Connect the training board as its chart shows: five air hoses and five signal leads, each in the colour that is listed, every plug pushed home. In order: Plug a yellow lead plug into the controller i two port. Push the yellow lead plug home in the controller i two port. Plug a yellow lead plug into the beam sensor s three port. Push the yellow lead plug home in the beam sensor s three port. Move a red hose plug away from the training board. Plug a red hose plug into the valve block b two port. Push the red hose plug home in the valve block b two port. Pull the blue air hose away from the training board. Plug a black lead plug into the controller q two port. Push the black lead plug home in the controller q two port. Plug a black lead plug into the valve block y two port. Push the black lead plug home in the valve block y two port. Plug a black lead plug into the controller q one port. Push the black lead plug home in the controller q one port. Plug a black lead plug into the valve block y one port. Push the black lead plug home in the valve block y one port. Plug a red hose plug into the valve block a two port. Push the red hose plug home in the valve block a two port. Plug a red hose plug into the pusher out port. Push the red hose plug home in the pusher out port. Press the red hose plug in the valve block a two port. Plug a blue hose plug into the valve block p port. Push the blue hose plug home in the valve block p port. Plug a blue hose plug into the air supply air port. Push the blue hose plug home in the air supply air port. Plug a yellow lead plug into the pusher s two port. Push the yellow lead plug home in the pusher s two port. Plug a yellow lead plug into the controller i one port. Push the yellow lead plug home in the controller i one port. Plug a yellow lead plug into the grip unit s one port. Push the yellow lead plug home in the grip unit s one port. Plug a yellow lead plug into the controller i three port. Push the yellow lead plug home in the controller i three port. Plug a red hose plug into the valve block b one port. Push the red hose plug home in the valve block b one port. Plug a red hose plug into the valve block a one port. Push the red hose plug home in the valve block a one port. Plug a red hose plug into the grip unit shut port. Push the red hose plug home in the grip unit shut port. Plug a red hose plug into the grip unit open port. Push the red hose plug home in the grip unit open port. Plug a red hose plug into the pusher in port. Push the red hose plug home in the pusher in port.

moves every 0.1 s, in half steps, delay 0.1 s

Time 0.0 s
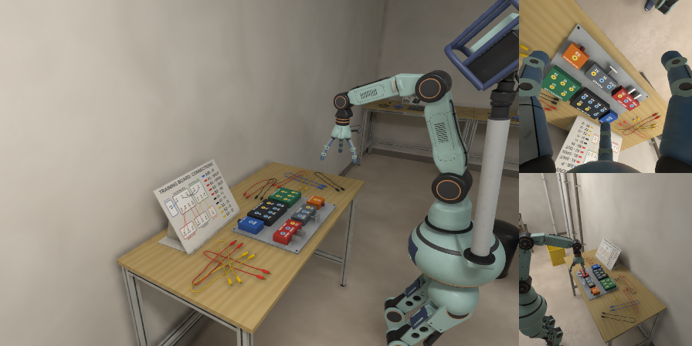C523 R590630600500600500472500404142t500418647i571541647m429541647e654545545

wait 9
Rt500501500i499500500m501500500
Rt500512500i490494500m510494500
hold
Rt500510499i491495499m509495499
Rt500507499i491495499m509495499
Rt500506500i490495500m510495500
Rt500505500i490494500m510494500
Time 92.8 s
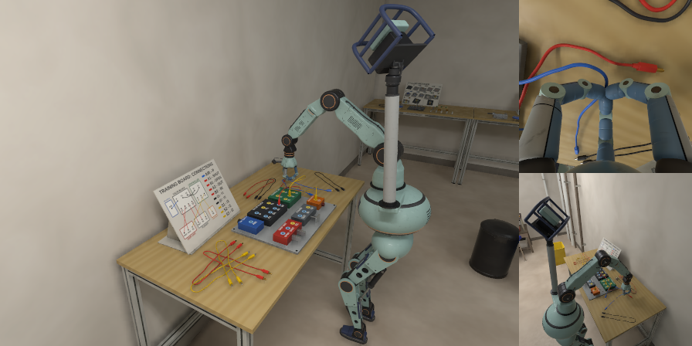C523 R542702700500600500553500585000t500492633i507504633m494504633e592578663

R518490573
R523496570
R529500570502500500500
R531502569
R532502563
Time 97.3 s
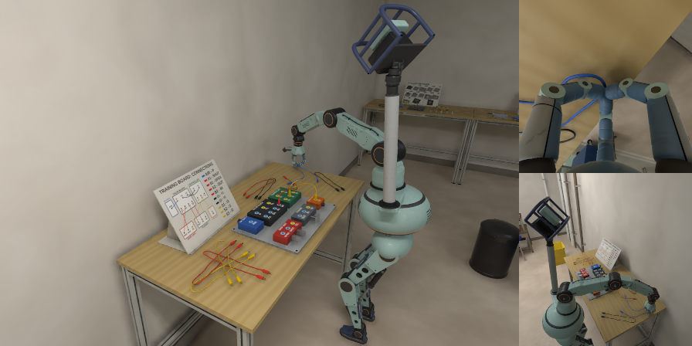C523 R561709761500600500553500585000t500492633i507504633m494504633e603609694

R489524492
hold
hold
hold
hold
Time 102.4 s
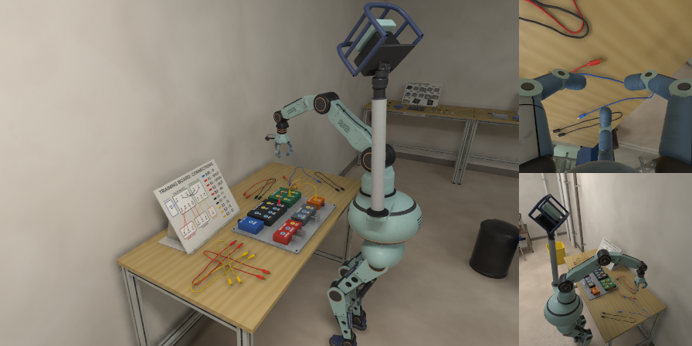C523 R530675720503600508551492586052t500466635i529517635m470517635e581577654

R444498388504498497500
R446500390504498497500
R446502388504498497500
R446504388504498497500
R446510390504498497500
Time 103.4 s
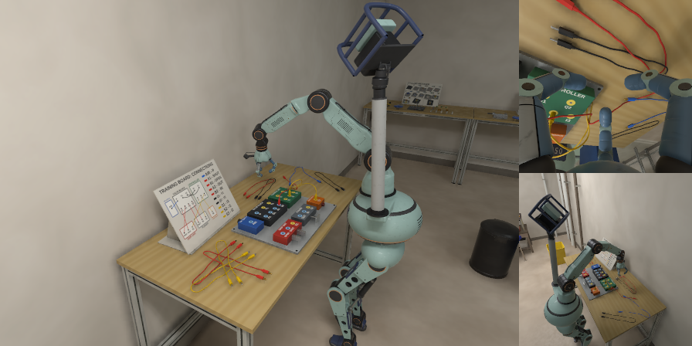C523 R502682661509598518546480587052t500466636i529517635m470517635e565576626

R478544455504498499500
R486558472502498498500
R489574476502498498500
R494552487
R497518496
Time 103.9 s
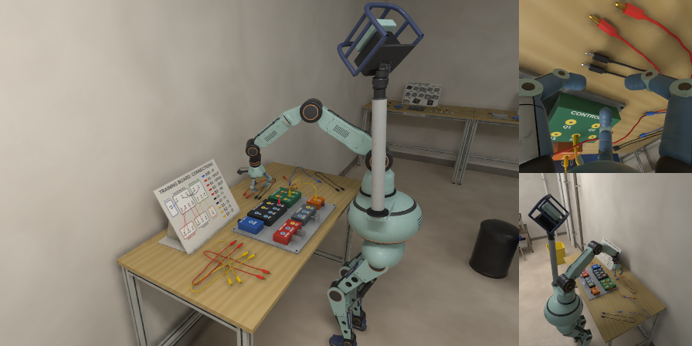C523 R497696651512597521544476587052t500466636i529517635m470517635e558584623

hold
hold
hold
R500516500
R500530500
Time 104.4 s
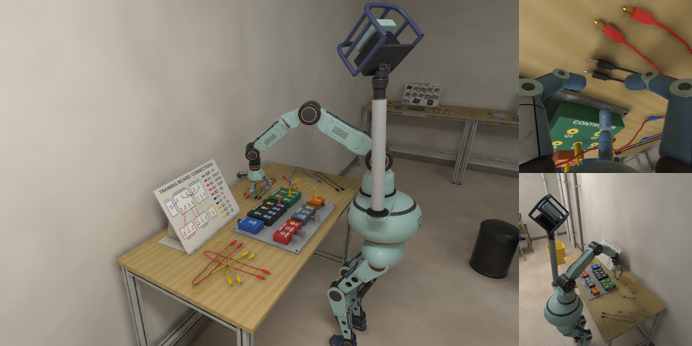C523 R496699651511597522544476587052t500466636i529517635m470517635e557586623

R498538500
R498536500
R500530500
R502522500
R505510511
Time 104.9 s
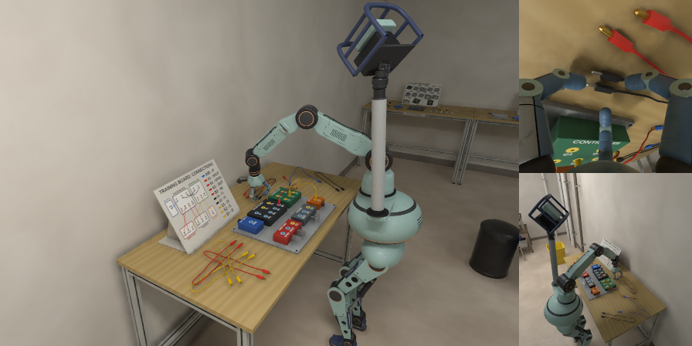C523 R496708651511597522544476587052t500466636i529517635m470517635e554591623

R507502521
R509500525
R511500526
R509500523
R508500519
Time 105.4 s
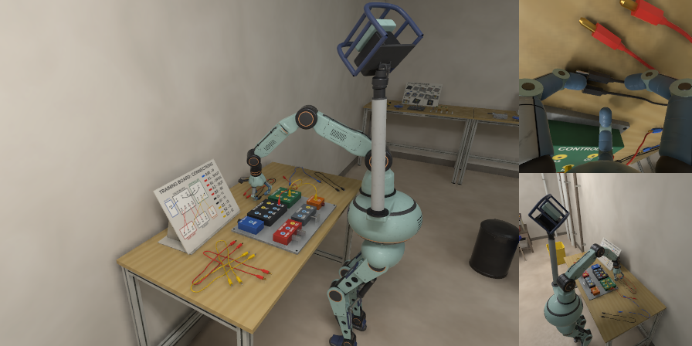C523 R498708656511597521544476587052t500466636i529517635m470517635e555591626

R508500519
R506500519
R498500516
R490500511
R487500508
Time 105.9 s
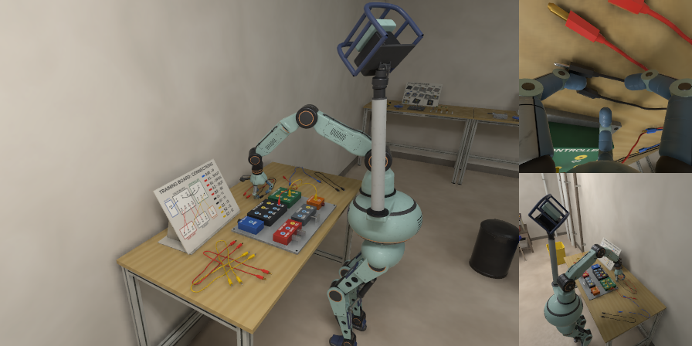C523 R499708661511597521544476587052t500466636i529517635m470517635e555592629

R485500508
R493492505
R500482500502500500500
R502468498
R500460498
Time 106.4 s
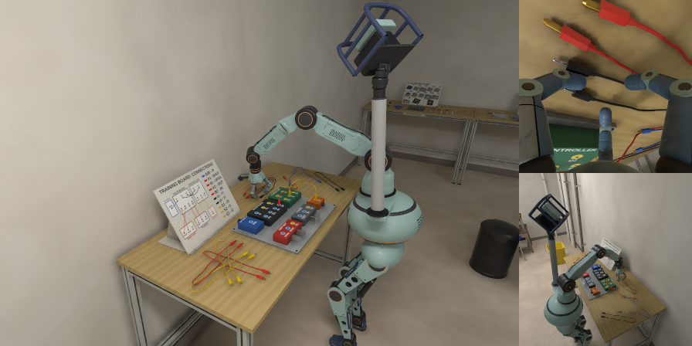C523 R497706662511597522544475586052t500466636i529517635m470517635e556591628

R500472500
hold
R500500500
hold
hold
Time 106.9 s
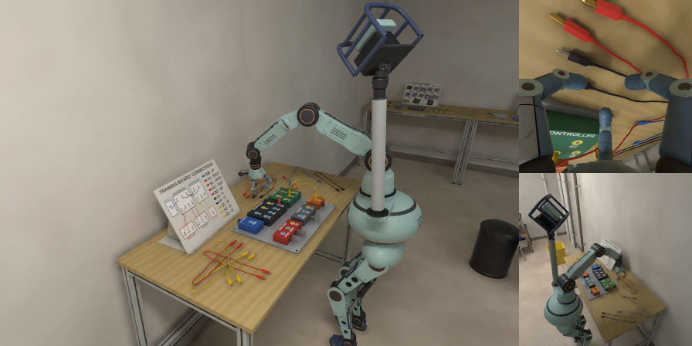C523 R497701662511597522544475586052t500466636i529517635m470517635e557588628

hold
hold
hold
hold
hold
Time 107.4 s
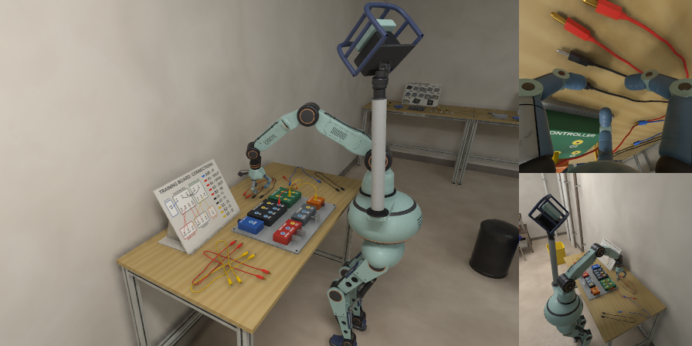C523 R497701662511597522544475586052t500466636i529517635m470517635e557588628

hold
hold
hold
hold
hold
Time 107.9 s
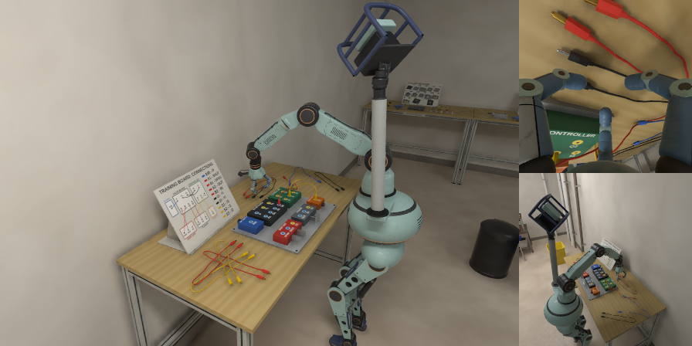C523 R497701662511597522544475586052t500466636i529517635m470517635e557588628

hold
R506498503491502505500t500503498i496498497m504498497
R512496504484504512500t500513497i490494497m510494497
R518496504476506517500m510494498
R520496503471506520500m510494499
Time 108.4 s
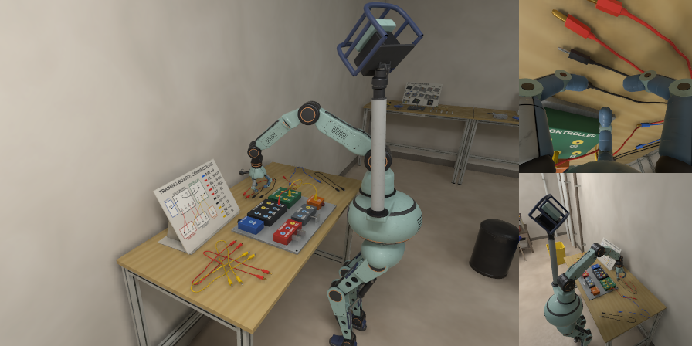C523 R499701662506599514546485587039t500473633i524514633m476514633e561585631

R520496505469506522500t500502500i495497500m505497500
R520496505467508522500t500503500i499500500m501500500
R520496505465508522500t500505498i497498498m502499498
R520496505465506520500t500502500i498499500m501499500
R520498505463506521500t500500499i496497498m504497498
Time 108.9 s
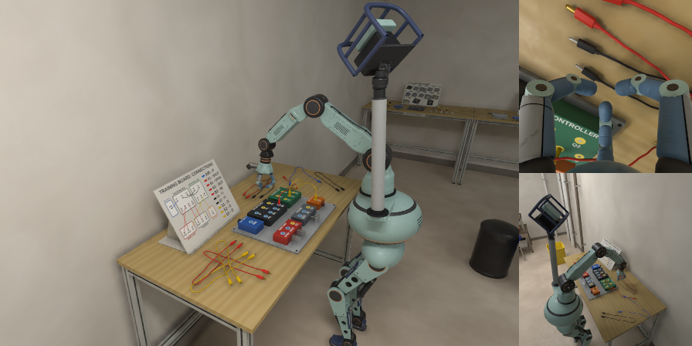C523 R503700662488599488551516584025t500480632i518511632m482510632e567580639

R518498504465506520500t500499501i499499501m500500501
R516498504472506514500t500502499i497498499m503498499
R512498502478504511500t500500501i501501501m499501501
R514500502476504513500
R516500502476504513500
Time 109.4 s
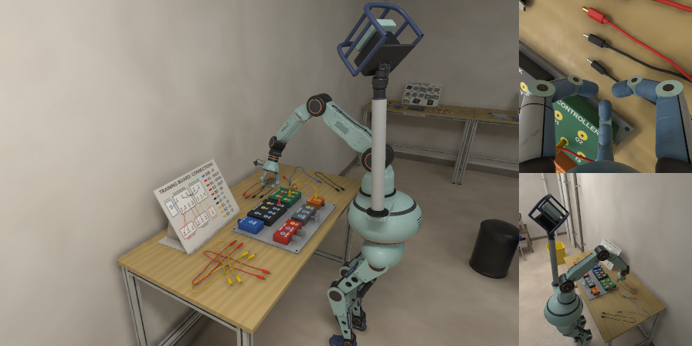C523 R507699662471588461550548572020t500482632i515509632m485509632e573582650

R510500503483502508500
hold
R500500500
hold
hold
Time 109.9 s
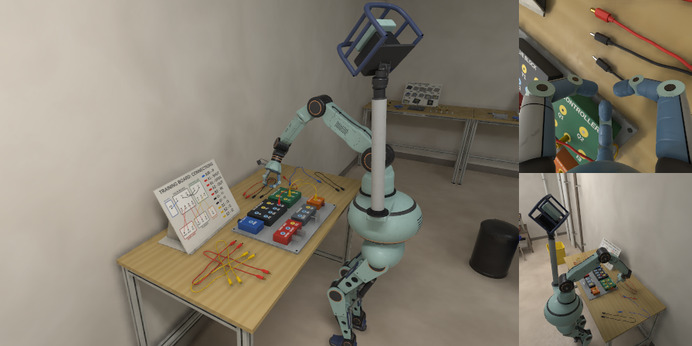C523 R509698662467582453549557566022t500481633i517510632m484509632e574584653

hold
R489506490
R481514479502500500500
R475522474
R475526474
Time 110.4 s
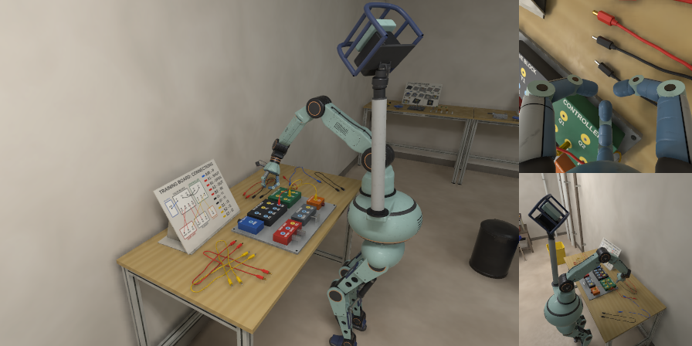C523 R505701659467582454549557566022t500481633i517510632m484509632e572585651

R479532479502498500500
R482534483
R487526488
R495516493
R499516496
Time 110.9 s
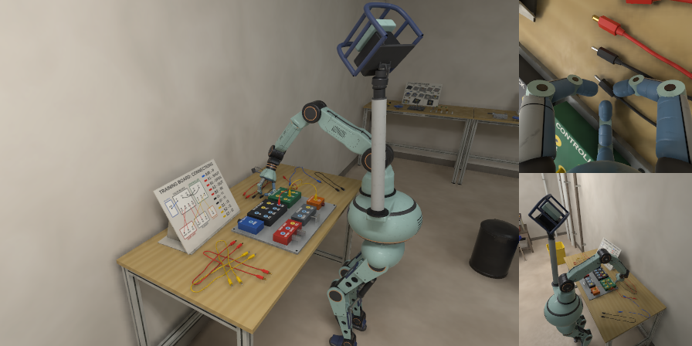C523 R501708655467583454548556567022t500481633i517510632m484509632e568590650

R497520496
hold
R500506500
hold
hold
R500504498t500505500i496499501m504499501
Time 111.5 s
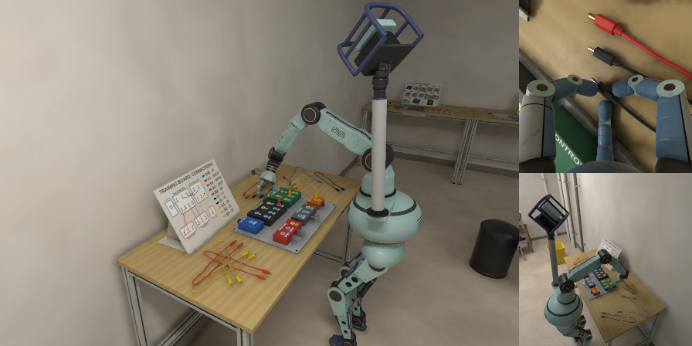C523 R501710655467583455548556567021t500481633i516509632m484508632e567592650

R500502498
Rt500505500i496498501
R498504498t500502500i498499500m502500500
R500506498t500501499i497499498m503499498
Rt500502498i496498497m504498497
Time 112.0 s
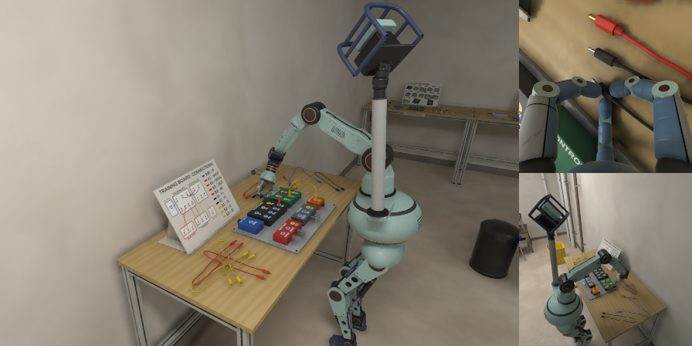C523 R501710655467583455548556567013t500486633i513507633m487507633e567592650

hold
hold
hold
hold
R500496498
R500484498
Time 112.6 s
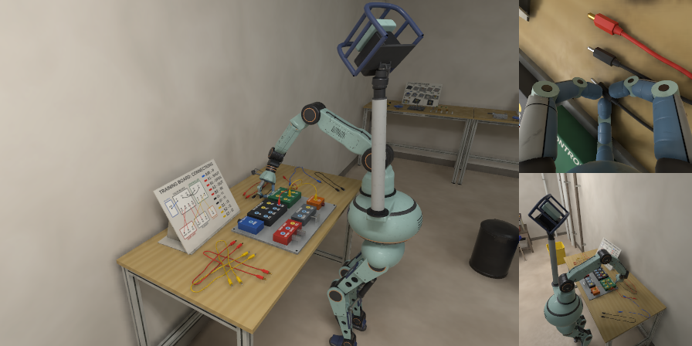C523 R501710654467583454548556567011t500487631i513506632m487506632e567592650

R500470500i496499497m504499497
R500458500t500501500i495498497m505499497
R500450500t500502499i495498496m506498496
R500450500i494498496
R500460500
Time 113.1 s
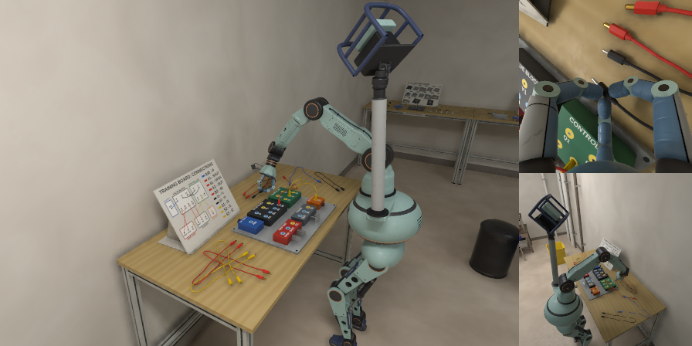C523 R501701654467583455548556567010t500488630i513506632m488506632e569586648

R500472500m507498496
R500488500
R500496500
R500500500
hold
R500496500t500502499i492498495m508498495
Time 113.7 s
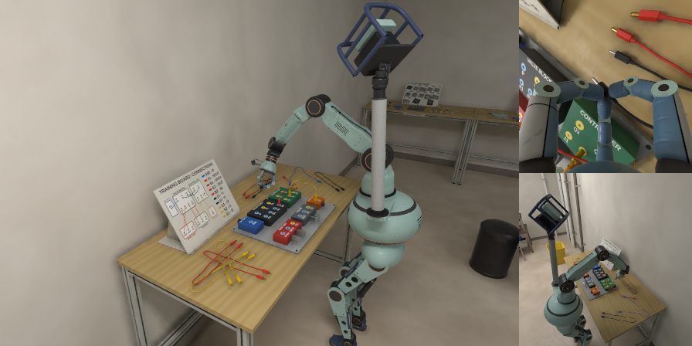C523 R501696654467583454548556567009t500489630i513506632m488505632e571582647

R498474500504498499500t500505497i488495491m512495491
R498452500510498497500i487495491
R494444501521496495500i487495490m513495490
R489446505531494492500t500503499i486495490
R487454508536494489500t500502500
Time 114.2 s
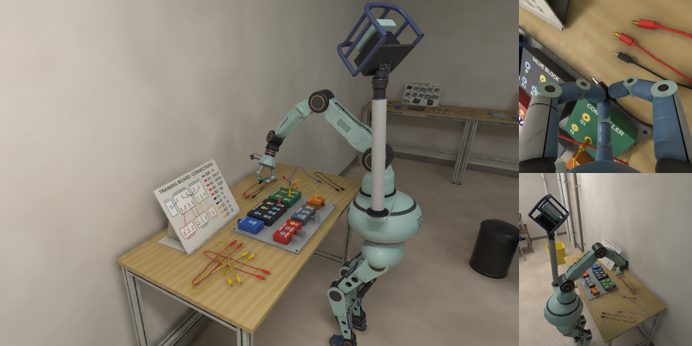C523 R500685655471590466548544576007t500491628i512506632m488505631e574573640

R487464508538494489500m514496490
R489474507538494487500
R496482503538494485500i486495489
R504490503536496485500
R510494499534496484500t500501501
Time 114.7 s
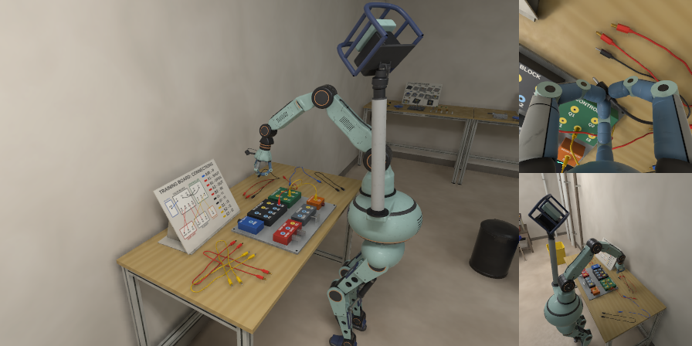C523 R498678658484599498547510588008t500491628i512506632m488505631e574568630

R517500496534496484500
R523502493534496484500
R532500490535496482500m515497490
R540500487535496480500m515497489
R547502484535496480500
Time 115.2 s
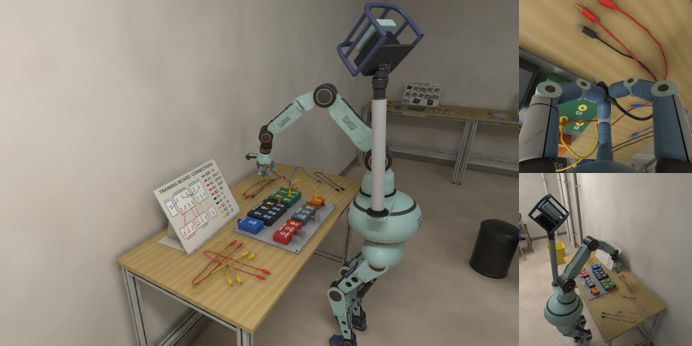C523 R505678657496597525543479588008t500491628i512506632m488505632e574566623

R555504481535496480500t500501501i485496489
R559504478535496480500m515498489
R564506476535496478500
R566514477535496477500t500500501i486496489
R561522478531496476500t500500502m515498490
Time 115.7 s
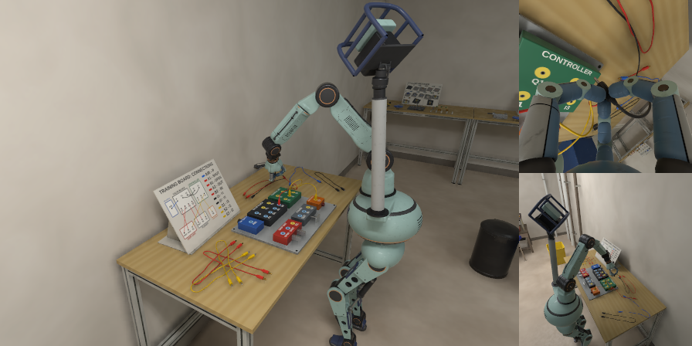C523 R522679652512581557531442575008t500491628i512506632m488505632e572564612

R543522484523496481500t500499502
R523520491516498488500
R519538494513498490500i486497490
R515556494514498488500t500499502
R506540497509500491500m514499490
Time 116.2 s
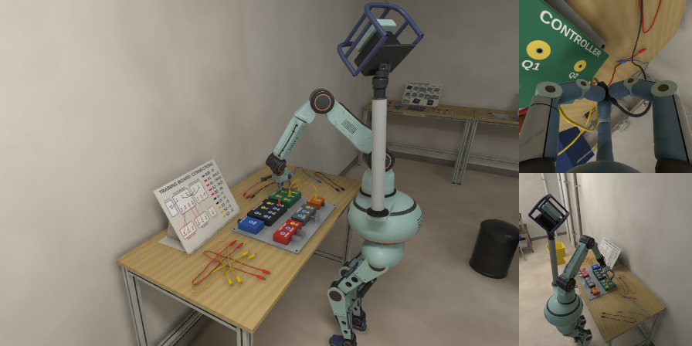C523 R530688650520568570520427565008t500491629i512506632m488505632e564572608

R502516498
hold
hold
Ri487497490
Rt500499501m514499491
R500500500498500500500
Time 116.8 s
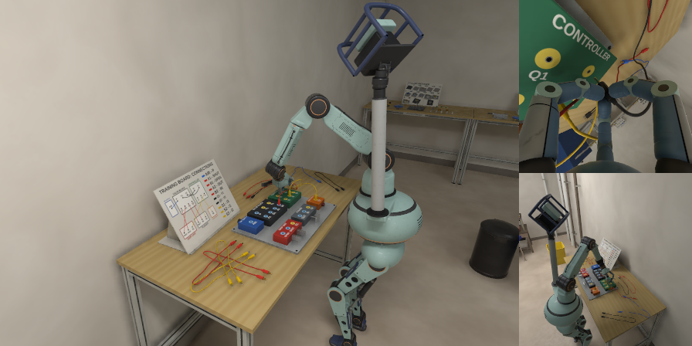C523 R530690649522567571520426564009t500490630i513506632m488506632e562574608

R498504502494500501500m514499490
R498508502492500501500i486497489
R498510502490500501500t500501500i485496488m515498489
R500508500492500501500
R500508500i485497489
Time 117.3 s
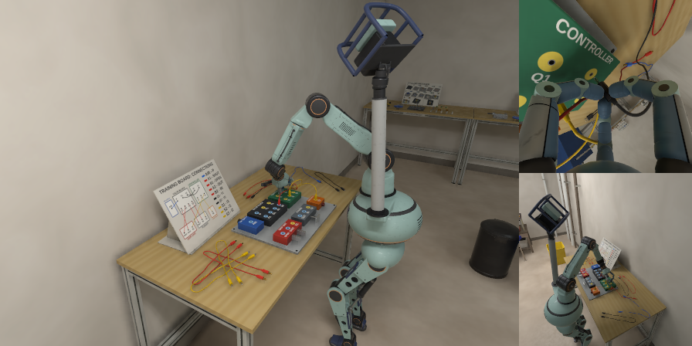C523 R530692650521571567520430568010t500489631i513506632m488506632e563574609

R500508500m516498489
R500508500
Rm515498489
R500502500
hold
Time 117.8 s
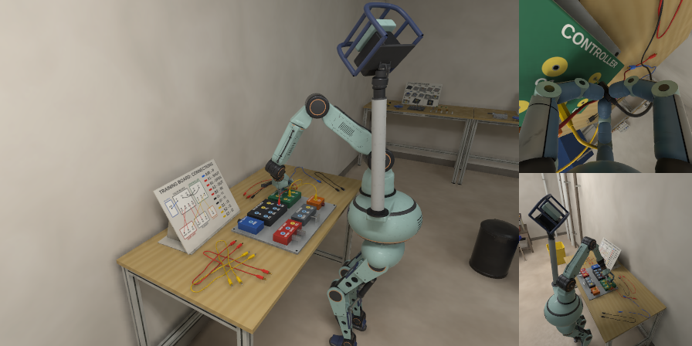C523 R530694650521572566520430569010t500489631i513506632m488506632e562575609

hold
hold
R500500500485500504500t500506497i479493483m520495484
R500500500473500508500t500508495i477492480m522494481
R502504500479500507500
R500510500t500506497i478492481
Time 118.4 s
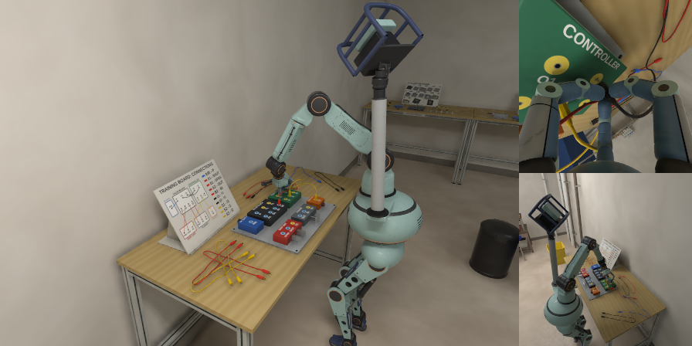C523 R530694649518580557523440577008t500491630i513506632m488506632e566571612

R498512498t500504498i479493482m521494482
R498510498t500503499
R500506500
Rm521494483
Rt500502500i479493483
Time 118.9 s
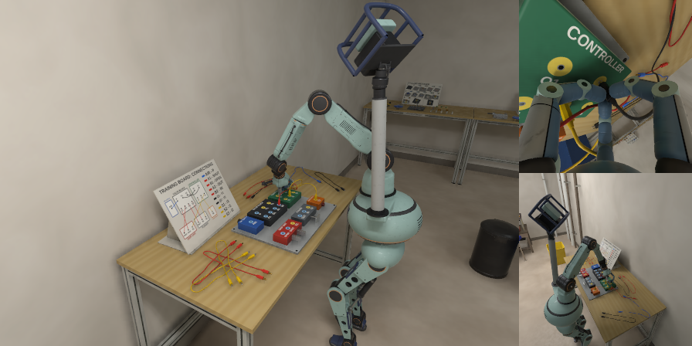C523 R530696649518581556523441578008t500492629i513507632m488506632e565571613

Rm521495483
Rt500501500i484494488m517496488
Ri494498496m506498496
Rt500499500i501500500m499500500
R500502500t500496500i503502500m497502500
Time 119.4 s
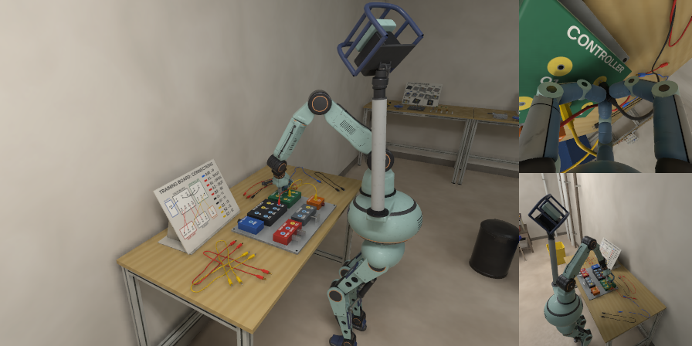C523 R530696649518581556523441578008t500492629i513507632m488506632e565571613

Rt500494500i504502500m496502500
Ri503502500
Rt500496501i501501500
Rt500496503i500501501m499501501
Rt500496503
Rt500496503
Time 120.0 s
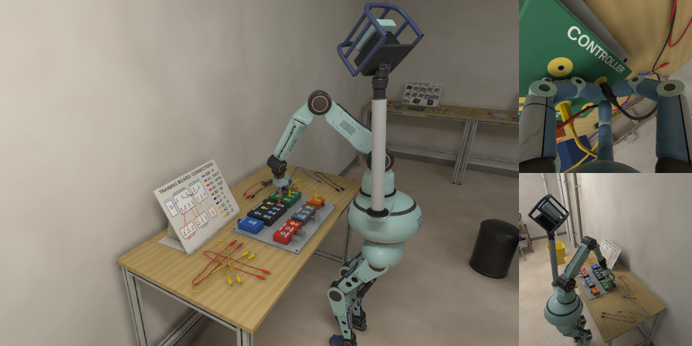C523 R530696649518581556523441578018t500485630i516509632m484508632e565572613

Rt500496502
R498500500496500501500t500496502
R500500500488500502500t500496502
R502500502475500507500t500496502
R501498504464500511500
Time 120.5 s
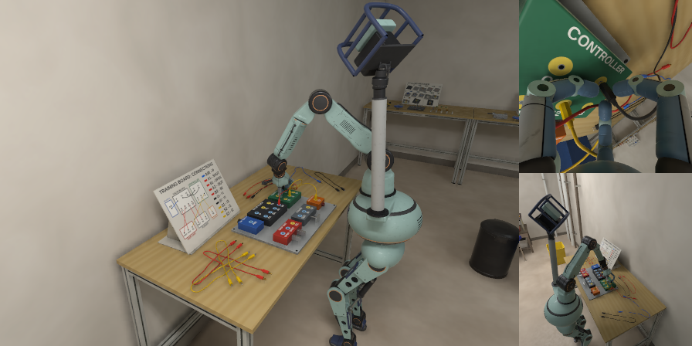C523 R530696649516585550524447582021t500481633i516510633m484509632e568569615

R503496506460500513500t500500499
R501496506460500513500t500501499
R501496506458500513500
R501496506460500513500t500501500
R499496506466500512500
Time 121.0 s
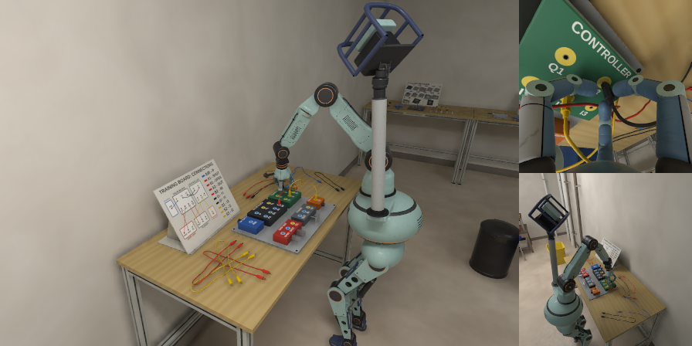C523 R530695649506599516528483595022t500480632i516510633m484509632e577563625

R499498504473500508500
R500500502483500506500
hold
hold
hold
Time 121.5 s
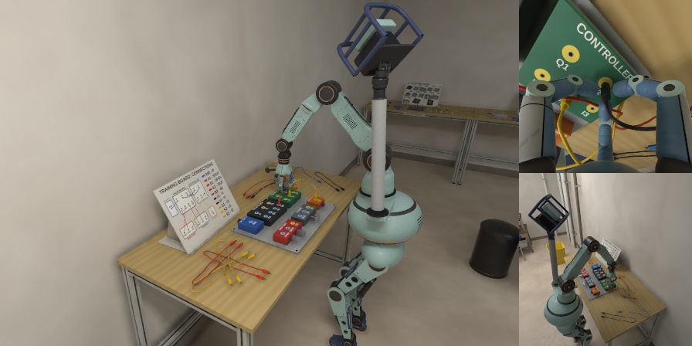C523 R530695650500600500528500596021t500481632i516510633m484509632e579563629

Rt500505500i496497500m504498500
hold
Ri496497500m504498500
Rt500504500i495498500m504498500
Rt500504500i496498500m504498500
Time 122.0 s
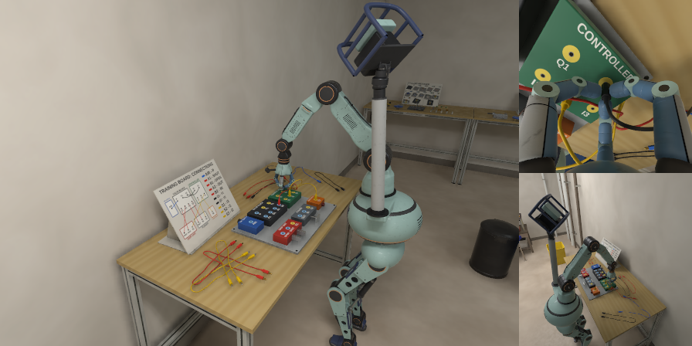C523 R530695650500600500528500596012t500486632i512507633m488507633e579563629

Rt500499500i499500499m501500499
Rt500504496i492495493m508496493
Rt500509492i485492487m515492487
Rt500512491i482490485m517490485
R500500498t500512492m517491486
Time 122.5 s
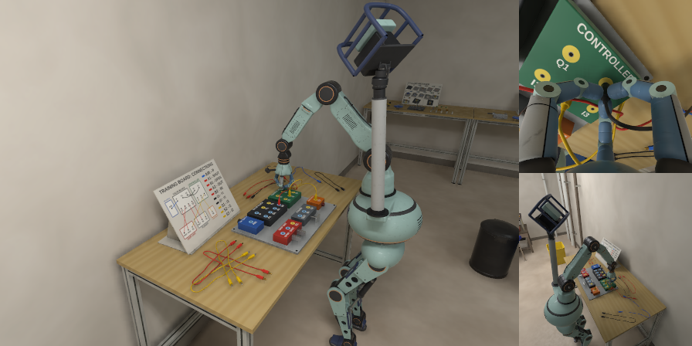C523 R530695650500600500528500596008t500488631i511505632m489506631e578564629

R502504498i482491485
R502512498
R502518498t500511492
R500520498i483491486
R500522498
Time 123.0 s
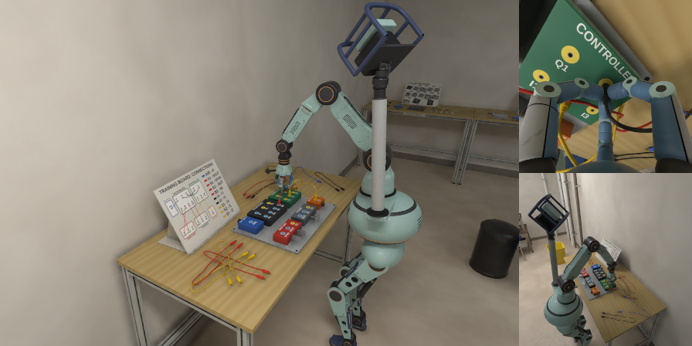C523 R530697650500600500528500596008t500489631i511506631m489506631e578564629

hold
Rt500513492i481489485m519489485
R502508498t500513491i480489484m519489484
R502504498
R502502498
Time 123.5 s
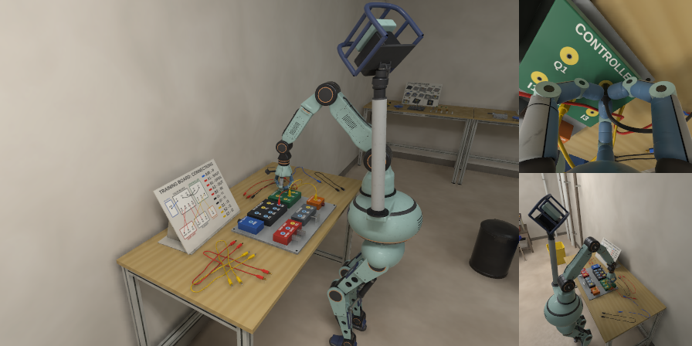C523 R530697650500600500528500596008t500489631i511506631m489506631e578564629

R502498498
Rt500512491i481490484m518490485
hold
Rt500511492i482490485m517490486
Ri483491486
Rt500508494i487493490m513493490
R500500500t500503498i495497497m505497497
Rt500499500i501500500m499500500
Rt500497500i503502500m497502500
R500498500t500495500i504503500m496503500
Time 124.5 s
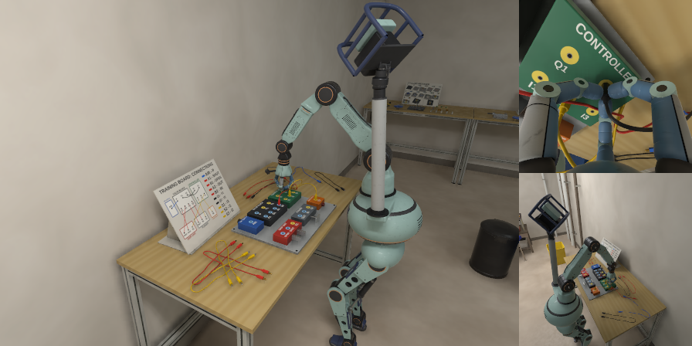C523 R530697650500600500528500596011t500487631i512506632m488507632e578564629

R500488500t500494500i505503500m495503500
R500476500t500495501
R500456500t500498501i502501500
R496440501498502500500
R481436508487504504500
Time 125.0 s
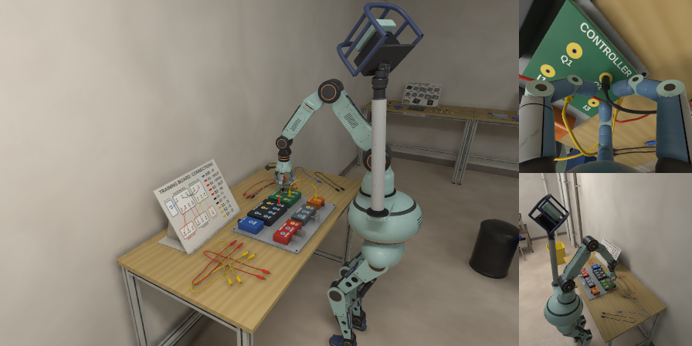C523 R530689650500600500528500596022t500481632i517509632m483509632e581561628

R461446517474506511500
R433468529468506514500
R412492537466506514500
R406508540466506512500
R408516538466506512500
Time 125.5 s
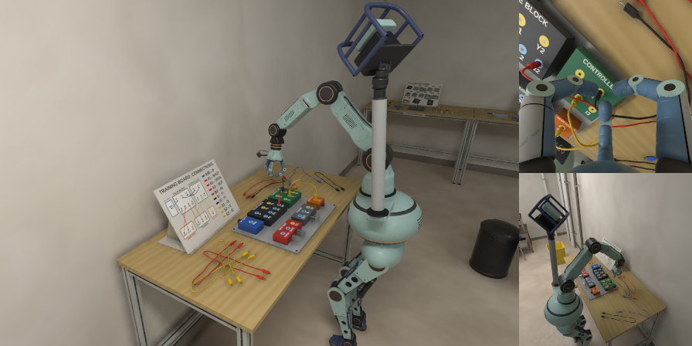C523 R511680656489596473532530590022t500481632i517509632m483510632e578568637

R417536535468506512500
R431556531470506512500
R453558520477506509500
R474554511485504506500
R487568504489504505500
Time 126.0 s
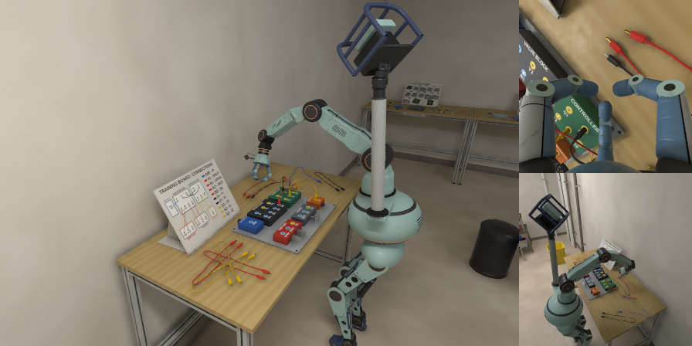C523 R495692662480585452532552579022t500481632i517509632m483510632e567591650

R494580503489504505500
R497556504
R500522502498500502500
hold
hold
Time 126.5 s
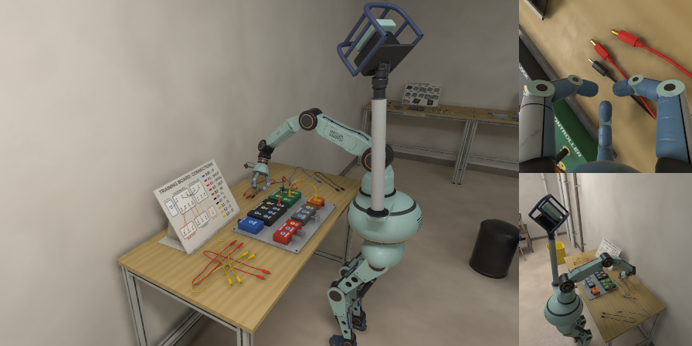C523 R494703663478582447532557576022t500481632i517509632m483510632e564601654

R491506489
R483512478
R480520471500498500500
R482522471500496502500
R489518480
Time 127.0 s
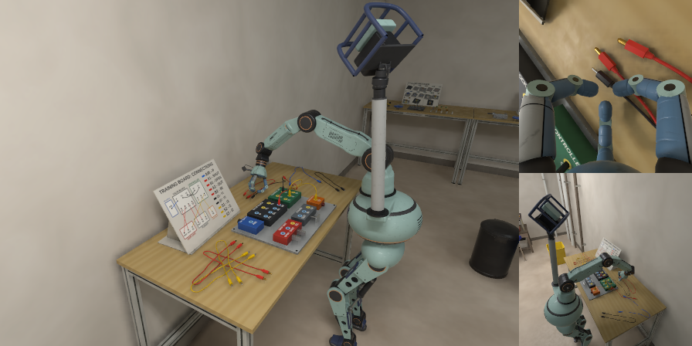C523 R490707657479582447531557576022t500481632i517509632m483510632e562603651

R493514489
R495516491
R495518491
R499512496
R500506498i500501501
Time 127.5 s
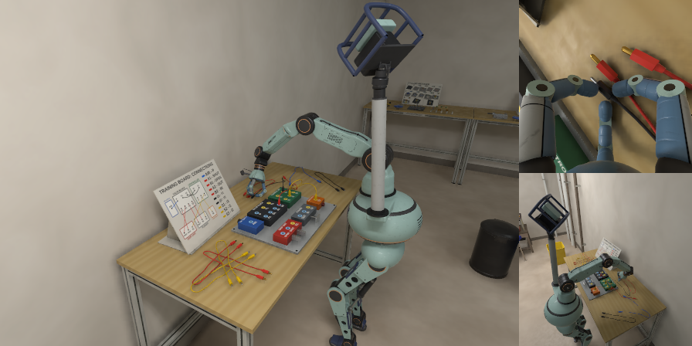C523 R489710655478582447530557576021t500481632i516508631m483509632e560606651

Ri501502502
Rm500500501
Ri501502503
Rt500505500i497500502m504498501
R501504494i497499501
